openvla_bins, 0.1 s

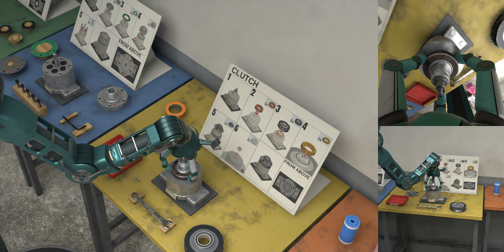R -14 127 1616, 0 69 72, -56 60 -57, 69, tips 0 -42 152, 35 20 152, -39 22 152. Camera 2177, 0 -69 -72

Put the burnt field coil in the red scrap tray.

128 125 125 128 128 128 93 128 128 128 128 128 128 128 128 128
